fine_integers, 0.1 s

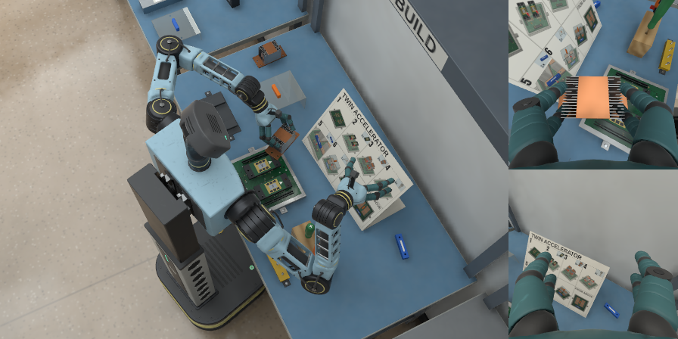R 415 -352 1291, 92 11 -37, 20 -96 21, 112, tips 19 -66 131, 19 66 131, -19 66 131, -19 -66 131. L 393 8 1041, 13 -67 -73, -98 -19 0, 69, tips 19 42 131, 19 -43 131, -19 -43 131, -19 42 131. Base. Camera -290 -677 2907, 26 32 -91, 77 -64 -1
41454,-35187,129071,25076,4465,17312,11170,1858,-6586,13115,1857,6570,13121,-1857,6570,13121,-1857,-6570,13121,39347,783,104107,19707,-16250,7760,6869,1850,4220,13062,1857,-4269,13110,-1857,-4279,13131,-1857,4226,13126,0,0,0

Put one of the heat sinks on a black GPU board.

41435,-35185,129076,25079,4456,17328,11170,1858,-6583,13117,1857,6567,13123,-1857,6567,13123,-1857,-6567,13122,33751,-3216,100666,17239,-18141,6815,5393,1854,686,12205,1857,1156,11095,-1857,1043,11216,-1857,-1023,11210,6,8,0
